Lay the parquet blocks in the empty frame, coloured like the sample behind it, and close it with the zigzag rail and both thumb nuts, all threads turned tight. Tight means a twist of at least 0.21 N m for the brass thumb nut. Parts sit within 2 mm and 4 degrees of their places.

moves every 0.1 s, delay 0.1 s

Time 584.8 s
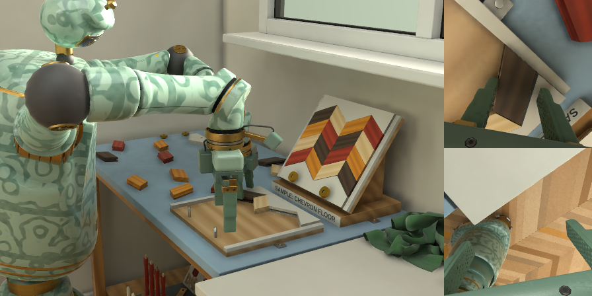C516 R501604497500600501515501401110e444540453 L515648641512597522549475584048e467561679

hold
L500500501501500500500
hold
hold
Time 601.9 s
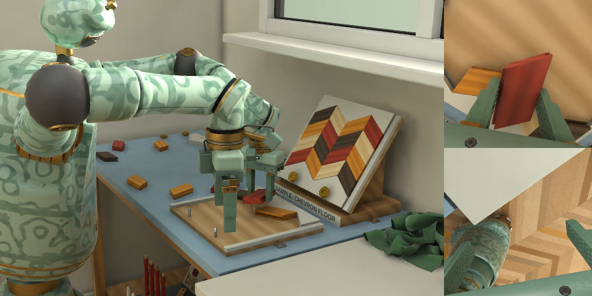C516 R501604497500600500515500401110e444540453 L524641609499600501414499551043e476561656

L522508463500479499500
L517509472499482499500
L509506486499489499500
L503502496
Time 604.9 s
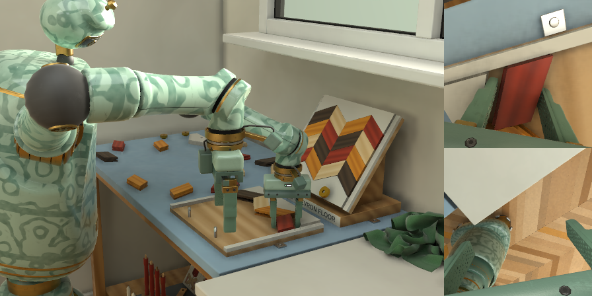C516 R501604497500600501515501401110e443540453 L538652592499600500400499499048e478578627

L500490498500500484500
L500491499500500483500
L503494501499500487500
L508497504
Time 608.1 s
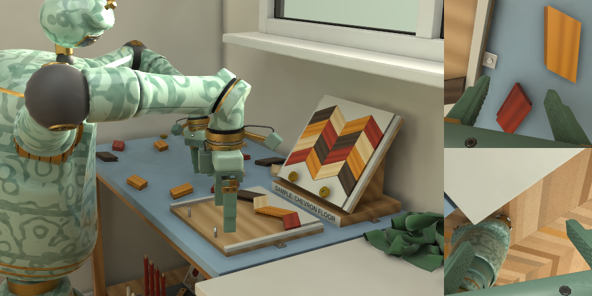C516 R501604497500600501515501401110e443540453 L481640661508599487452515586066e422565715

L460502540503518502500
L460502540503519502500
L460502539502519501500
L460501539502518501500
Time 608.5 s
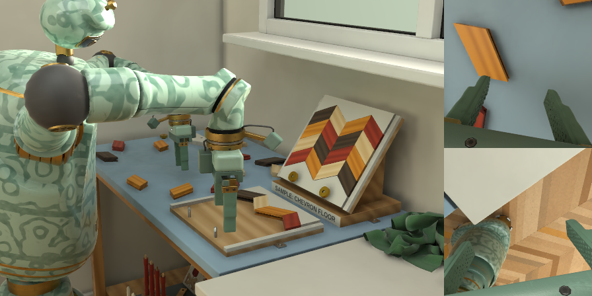C516 R501604497500600501515501401110e443540453 L466641676504599488475512596066e403571718

L460501539503518501500
L460501540503519501500
L459501539503519501500e453519483
L458501538503518501500e456519480
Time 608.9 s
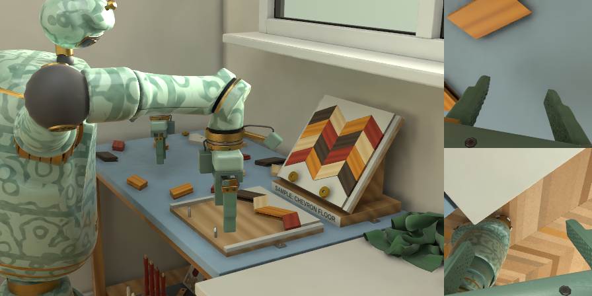C516 R501604497500600501515501401110e443540453 L449641692501600490502510599066e378580714

L458501538503518501500e460515479
L458501538503519501500e465514478
L459501538502519501500e468516477
L458500537502518500500e474515477
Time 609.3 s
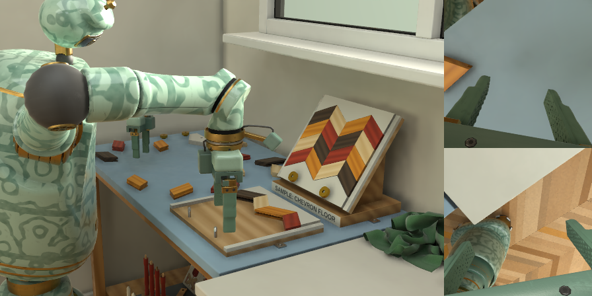C516 R501604497500600501515501401110e444540453 L431641708499600494530506595066e360588704

L457500537503518500500e477515477
L457501537503518500500e482514479
L458501536502519500500e486515481
L458503536502519500500e491518483
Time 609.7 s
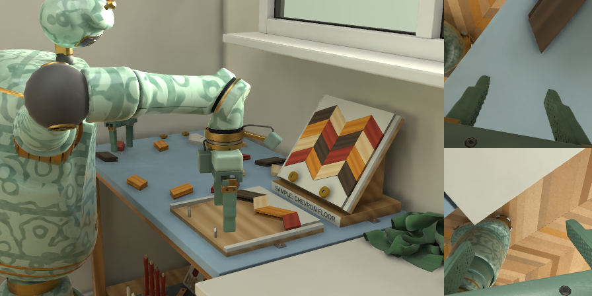C516 R501604497500600501515501401110e444540453 L413641724499600497555503583066e349595694

L459506535502518500500e496521485
L465508528502517500500e499517489
L472508521502514500500e497506493
L484505512501508500500e497500497
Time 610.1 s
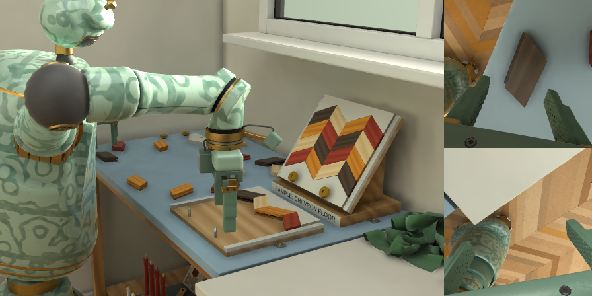C516 R501604497500600501515501401110e443540453 L397643738500600499576501565066e347603688

L494501504501503500500
hold
hold
L509507499500501500500
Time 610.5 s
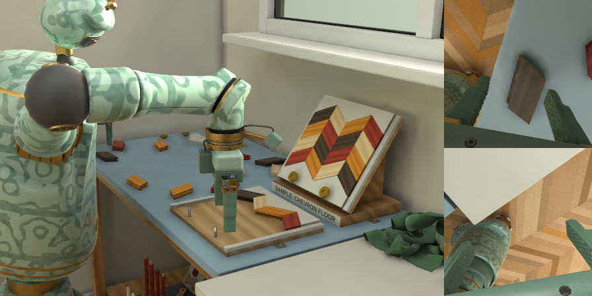C516 R501604497500600501515501401110e443540453 L393644741500600500581500559066e346603687

L518514498500503500500
L514514498
L506511497
L501511497
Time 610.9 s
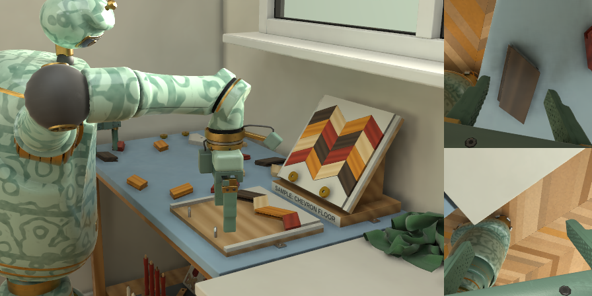C516 R501604497500600501515501401110e443540453 L398649741500600500582500557066e349605688

L501512498e499501498
L501509500e497494501
L500504500e497492502
Le498495501
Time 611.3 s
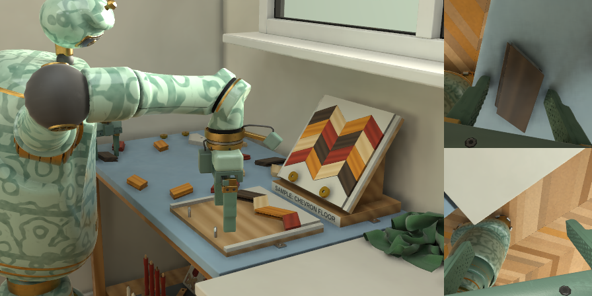C516 R501604497500600501515501401110e443540453 L398654740500600500582500557066e348604688

hold
hold
L499500500500500500464
hold
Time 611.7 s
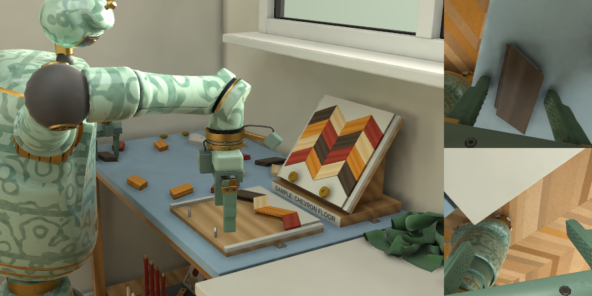C516 R501604497500600501515501401110e444540453 L398654740500600500582500557066e348604688

hold
hold
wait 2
L500487500
L503474498500502500500e495484505
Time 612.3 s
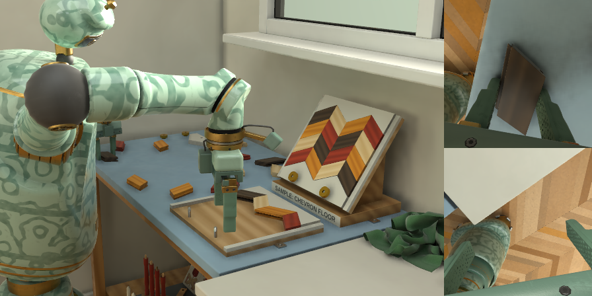C516 R501604497500600501515501401110e444540453 L398654740500600500582500557043e348604688

L514469487500510500500e498482508
L527470475500518500500e502484510
L536481468500521500500e506488512
L539494464499522500500e511492514
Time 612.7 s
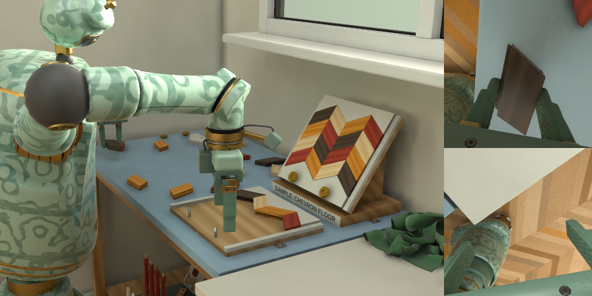C516 R501604497500600501515501401110e443539453 L406641732500600501591499541043e347597691

L540499463499523500500e516498515
L540500462500523500500e520499517
L540500461500522500500e523495520
L540500461499522500500e528494522
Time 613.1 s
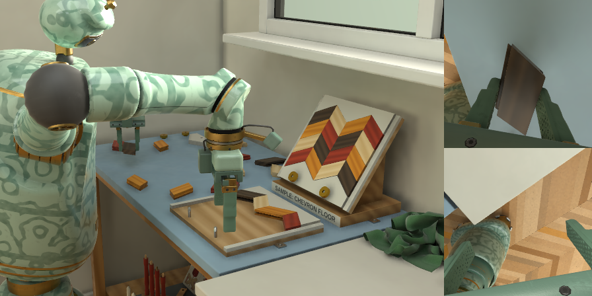C516 R501604497500600501515501401110e444540453 L424641716499600501600501508043e353595698

L540499461499523499500
L540499460499523499500
L539499460500523499500
L539499460500522499500e552468524
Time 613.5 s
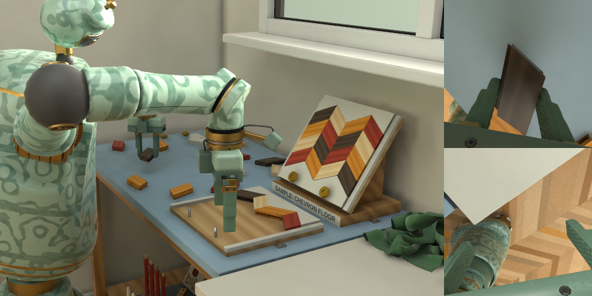C516 R501604497500600501515501401110e444540453 L441641699499600500597501474043e368589709

L539499460500522499500e559461521
L538499458499523500500
L538499457499523500500
L538499457499523499500e566478498
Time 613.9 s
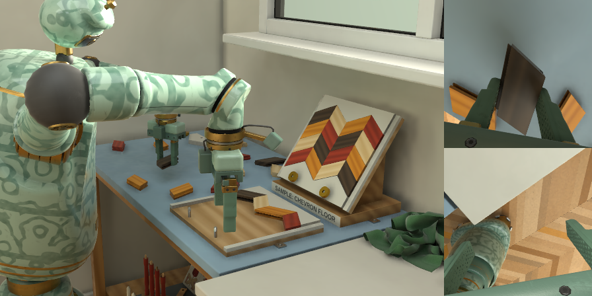C516 R501604497500600500515500401110e444539453 L458641682499600500582501443043e393574718

L537499457499523499500e563486492
L536499457499522499500e562489485
L536499456499522499500e560488480
L535499456499523499500e557491475
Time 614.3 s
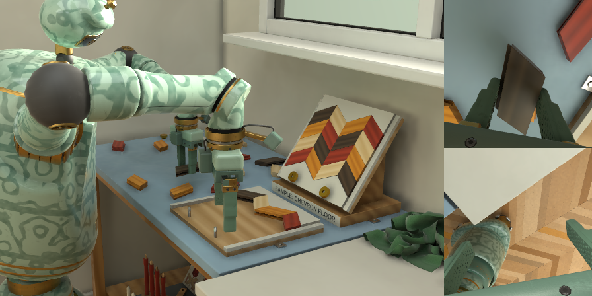C516 R501604497500600501515501401110e444539453 L474641663499600500558501419043e423566714

L536499457500523499500
L535499457500522499500
L534498456499522499500
L534498455499523499500
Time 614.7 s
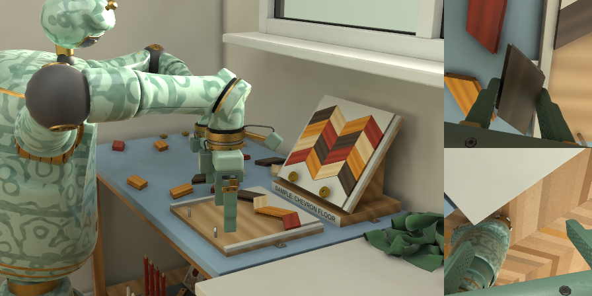C516 R501604497500600500515500401110e443540453 L489641645499600500528501404043e447563702

L534499455500523499500
L533499455500522499500
L532499455499522499500
L532499455500523499500e527507454
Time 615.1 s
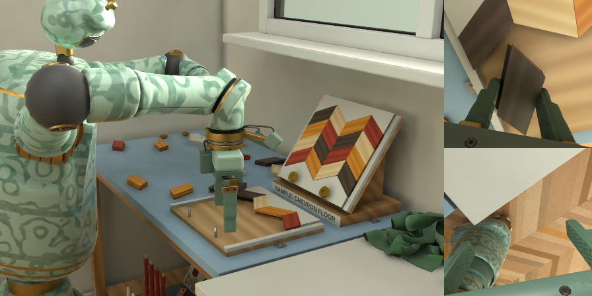C516 R501604497500600500515500401110e444540453 L504641625498600500494500400043e464565685

L533502455500523499500e524509451
L531505456500522499500e519513452
L525507463499520499500e514515459
L519508472499518499500
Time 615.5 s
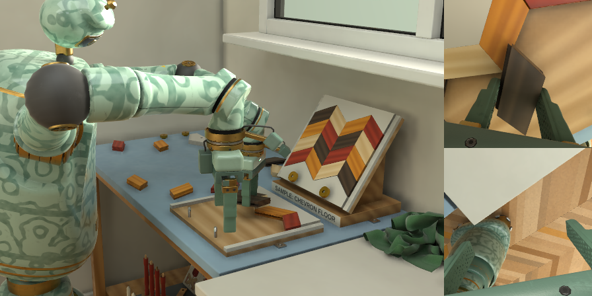C516 R501604497500600501515501401110e444540453 L517643606498600501461500408043e475570664

L511505485500511499500
hold
hold
L501499501
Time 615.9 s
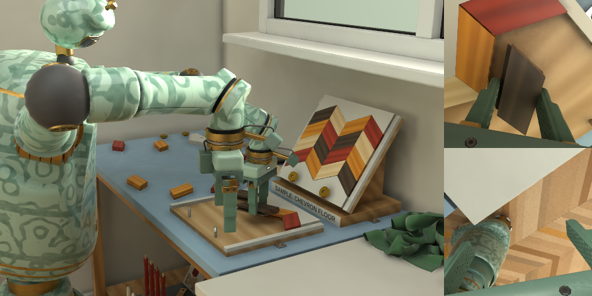C516 R501604497500600501515501401110e443540453 L521645600499600500449500414043e477574655

hold
L500501500
L500509500500500499500
L500518500
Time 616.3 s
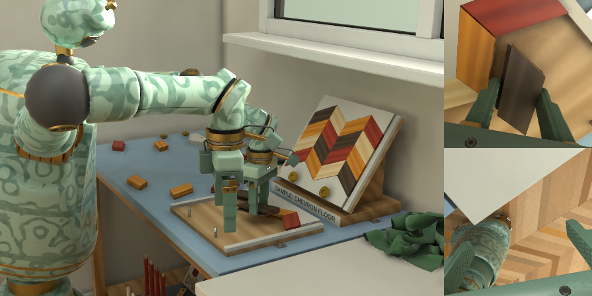C516 R501604497500600501515501401110e443540453 L521645600499600501449500414043e477574655

L500517500
L500510501
L500505501
L500502501500500500510
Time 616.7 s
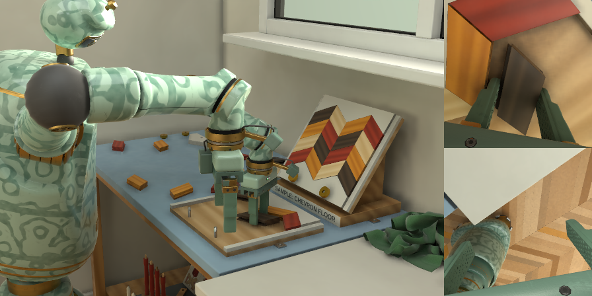C516 R501604497500600501515501401110e443540453 L522652601499600500449500414043e477579655

L500500501500500500505
hold
hold
L499498500501500499500
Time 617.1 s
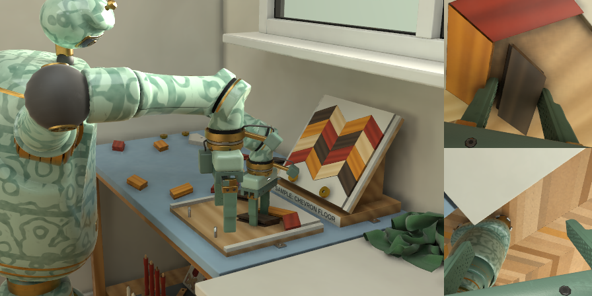C516 R501604497500600501515501401110e443540453 L522652601499600500449500414048e477579655

L499495500506500496500
L499491500512500493500
L499490500514500491500
L500492501514500492500
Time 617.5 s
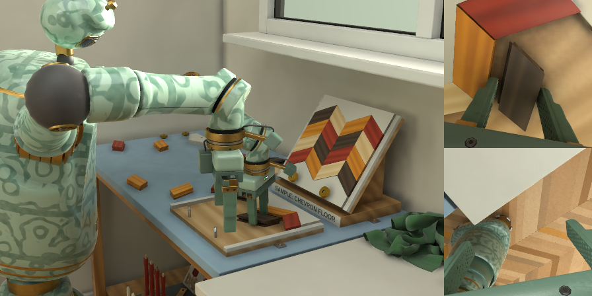C516 R501604497500600501515501401110e443540453 L522649601509599515450517415048e478574651

L503496505509500495500
L506498509
L506499511
L504499509
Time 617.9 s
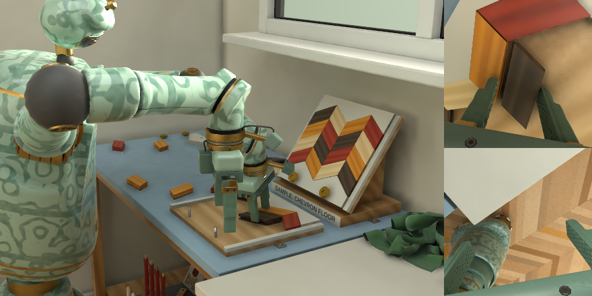C516 R501604497500600501515501401110e444540453 L523648604513597523451526417048e478573648

L502499505
hold
hold
hold
L498492497
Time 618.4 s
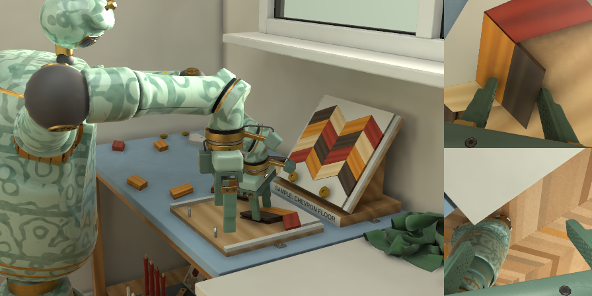C516 R501604497500600501515501401110e443540453 L524648605513597522451526417048e478573650

L495483493
L496475493e500482496
L497474501500500500518e499481502
L496485522499499501500e495486523
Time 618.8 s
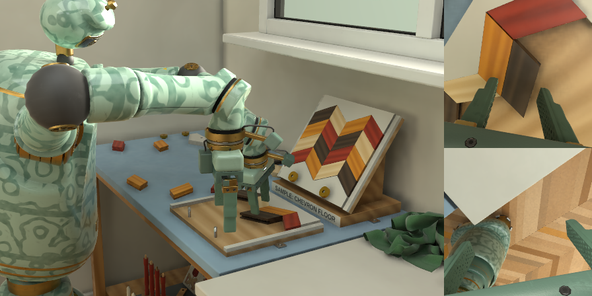C516 R501604497500600501515501401110e444540453 L523642603513597523451526417048e478568649

L494498543497498502500
L493503553496498502500
L493503554497498502500
L493503552497498502500
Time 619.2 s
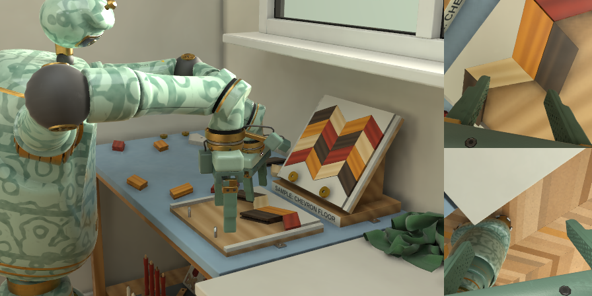C516 R501604497500600501515501401110e444540453 L521639619511598519453522415066e474565665

L493504552497498502500
L493504554497498502500
L493503553497498502500
L493502552497497502500e474502533
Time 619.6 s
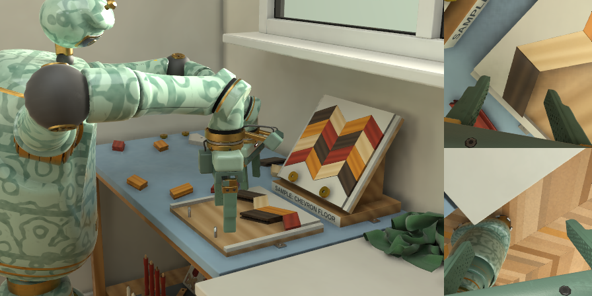C516 R501604497500600501515501401110e443540453 L517640642508599514454516412066e464568685

L493501552497497502500e474501529
L493500553497498502500e473503527
L492500553496498502500e474504524
L492500553496498502500
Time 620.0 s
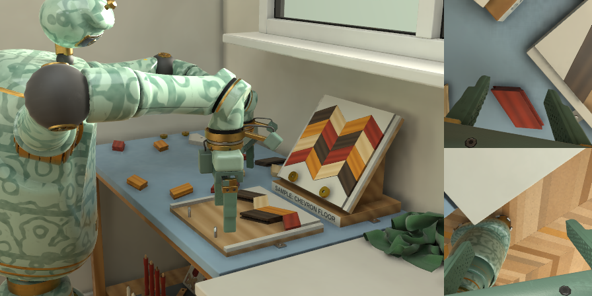C516 R501604497500600501515501401110e443540453 L514641665504599509457510410066e452569698

L493500552497498501500
L493503552497498501500
L493505550497498501500
L494507543497498502500
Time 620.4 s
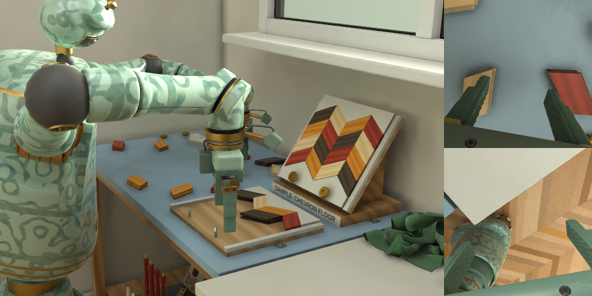C516 R501604497500600501515501401110e443540453 L510642692501600503460503408066e440573707

L496506531498498501500
L498504516
L499501505500499500500
hold
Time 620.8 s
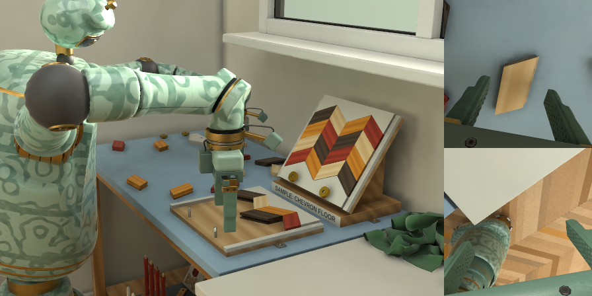C516 R501604497500600501515501401110e443540453 L509644703500600500462500407066e438574708

hold
hold
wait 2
L500499499
hold
